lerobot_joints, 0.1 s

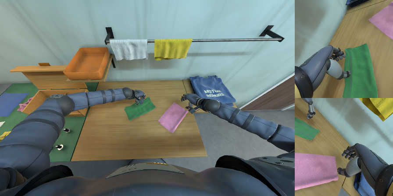R joints 17 67 -49 110 25 -30 44, 494 -298 942, 18 6 -98, 94 28 19, 45, tips 15 17 124, 21 77 126, 4 77 125, -12 77 122, -27 79 110. L joints 63 24 -99 78 46 -34 37, 572 32 885, -1 1 -100, -78 63 1, 52, tips 15 -13 124, 21 -80 125, 4 -81 125, -13 -81 122, -27 -83 109. Torso joints 852. Base. Head -3 54. Camera 123 -3 1553, 58 -3 -81, -5 -100 0
{"right_j1.pos": 17.3, "right_j2.pos": 66.7, "right_j3.pos": -48.7, "right_j4.pos": 109.9, "right_j5.pos": 24.9, "right_j6.pos": -30.2, "right_j7.pos": 44.2, "right_grip.pos": 47, "right_thumb_x.pos": 14.9, "right_thumb_y.pos": 16.7, "right_thumb_z.pos": 124.3, "right_index_x.pos": 21.1, "right_index_y.pos": 76.8, "right_index_z.pos": 125.5, "right_middle_x.pos": 3.9, "right_middle_y.pos": 76.5, "right_middle_z.pos": 125.3, "right_ring_x.pos": -12.3, "right_ring_y.pos": 77.1, "right_ring_z.pos": 121.7, "right_little_x.pos": -27.2, "right_little_y.pos": 79.3, "right_little_z.pos": 109.6, "left_j1.pos": 63.4, "left_j2.pos": 24.1, "left_j3.pos": -99.0, "left_j4.pos": 77.8, "left_j5.pos": 45.8, "left_j6.pos": -34.2, "left_j7.pos": 36.6, "left_grip.pos": 54, "left_thumb_x.pos": 14.6, "left_thumb_y.pos": -13.4, "left_thumb_z.pos": 124.5, "left_index_x.pos": 21.0, "left_index_y.pos": -80.5, "left_index_z.pos": 125.4, "left_middle_x.pos": 4.0, "left_middle_y.pos": -80.7, "left_middle_z.pos": 125.2, "left_ring_x.pos": -12.9, "left_ring_y.pos": -80.7, "left_ring_z.pos": 121.6, "left_little_x.pos": -27.2, "left_little_y.pos": -83.0, "left_little_z.pos": 109.3, "t1.pos": 852.3, "forward.pos": 0.0, "left.pos": 0.0, "turn_left.pos": 0.0, "pan.pos": -2.8, "tilt.pos": 54.5}

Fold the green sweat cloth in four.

{"right_j1.pos": 17.4, "right_j2.pos": 66.7, "right_j3.pos": -48.8, "right_j4.pos": 109.8, "right_j5.pos": 24.9, "right_j6.pos": -30.2, "right_j7.pos": 44.2, "right_grip.pos": 48, "right_thumb_x.pos": 15.0, "right_thumb_y.pos": 16.4, "right_thumb_z.pos": 124.4, "right_index_x.pos": 21.1, "right_index_y.pos": 77.6, "right_index_z.pos": 125.4, "right_middle_x.pos": 3.9, "right_middle_y.pos": 76.4, "right_middle_z.pos": 125.3, "right_ring_x.pos": -12.3, "right_ring_y.pos": 76.9, "right_ring_z.pos": 121.7, "right_little_x.pos": -27.0, "right_little_y.pos": 79.1, "right_little_z.pos": 109.6, "left_j1.pos": 66.4, "left_j2.pos": 18.8, "left_j3.pos": -104.0, "left_j4.pos": 70.2, "left_j5.pos": 61.2, "left_j6.pos": -28.0, "left_j7.pos": 20.4, "left_grip.pos": 55, "left_thumb_x.pos": 14.7, "left_thumb_y.pos": -13.9, "left_thumb_z.pos": 124.5, "left_index_x.pos": 21.0, "left_index_y.pos": -80.8, "left_index_z.pos": 125.5, "left_middle_x.pos": 4.0, "left_middle_y.pos": -80.9, "left_middle_z.pos": 125.2, "left_ring_x.pos": -12.8, "left_ring_y.pos": -80.1, "left_ring_z.pos": 121.7, "left_little_x.pos": -27.0, "left_little_y.pos": -83.0, "left_little_z.pos": 109.3, "t1.pos": 852.7, "forward.pos": -0.1, "left.pos": 0.0, "turn_left.pos": 0.0, "pan.pos": -2.7, "tilt.pos": 54.5}
